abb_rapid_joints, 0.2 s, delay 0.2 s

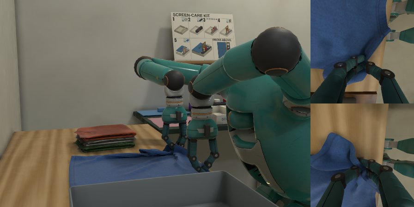R joints 119 61 -79 134 97 -82 -82, 351 -94 33, -2 0 -100, -100 -2 2, 0, tips 0 -4 146, 12 2 145, -12 5 147. L joints 134 71 -99 137 -80 73 -93, 357 146 32, -2 4 -100, -100 6 2, 0, tips 0 6 146, 12 -1 147, -12 -3 148. Torso joints 350. Base. Camera 775 1006 357, -30 -94 -14, -95 30 0
T_ROB_R: MoveAbsJ [118.9,61.3,-79.1,134.3,96.9,-82.5,-81.8], vmax, fine, tool0;
T_ROB_R: g_MoveTo 0.0;
T_ROB_R: Set_thumb [0.0,-3.6,145.6];
T_ROB_R: Set_index [11.5,2.0,145.3];
T_ROB_R: Set_middle [-11.5,4.6,147.4];
T_ROB_L: MoveAbsJ [133.9,70.5,-99.3,136.8,-80.3,72.6,-92.9], vmax, fine, tool0;
T_ROB_L: g_MoveTo 0.0;
T_ROB_L: Set_thumb [0.0,5.7,145.9];
T_ROB_L: Set_index [11.5,-1.3,147.1];
T_ROB_L: Set_middle [-11.5,-3.4,147.5];
Set_torso [350.1];
Set_base [0.0,0.0,0.0];

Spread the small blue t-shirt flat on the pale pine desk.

T_ROB_R: MoveAbsJ [118.1,60.9,-80.0,135.7,94.0,-82.0,-79.7], vmax, fine, tool0;
T_ROB_R: g_MoveTo 16.8;
T_ROB_R: Set_thumb [0.0,-22.2,144.5];
T_ROB_R: Set_index [11.5,21.7,145.8];
T_ROB_R: Set_middle [-11.5,23.8,145.9];
T_ROB_L: MoveAbsJ [132.3,72.2,-99.7,139.0,-84.2,70.0,-90.3], vmax, fine, tool0;
T_ROB_L: g_MoveTo 18.0;
T_ROB_L: Set_thumb [0.0,23.7,144.7];
T_ROB_L: Set_index [11.5,-23.0,146.3];
T_ROB_L: Set_middle [-11.5,-24.6,146.4];
Set_base [0.1,0.0,0.0];
